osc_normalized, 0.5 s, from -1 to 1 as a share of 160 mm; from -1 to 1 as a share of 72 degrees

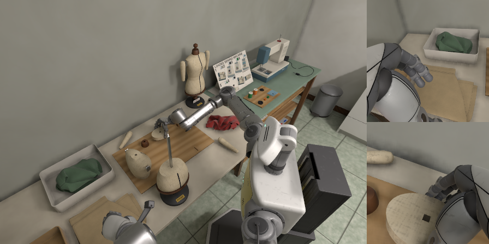R 671 -383 57, 23 23 -94, 78 -63 4, 83, tips 11 2 134, 24 101 136, 7 101 135, -11 97 132. L 522 299 363, 0 -42 -91, -100 -1 0, 61, tips 12 -13 134, 25 -89 135, 7 -89 136, -11 -44 71. Base. Camera 260 516 1063, 19 -70 -69, -97 -24 -3

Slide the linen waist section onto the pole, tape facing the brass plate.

[-0.072, 0.130, 0.369, -0.001, 0.000, 0.202, -0.31, 0.000, 0.000, 0.000, 0.000, 0.000, 0.000, 0.000, 0.000, 0.000, 0.000, 0.000, 0.000, -0.002, 0.002, 0.000, 0.000, 0.000, 0.000, -0.17, 0.000, 0.000, 0.000, 0.000, 0.000, 0.000, 0.000, 0.000, 0.000, 0.000, 0.000, 0.000, 0.000, 0.000, 0.000]
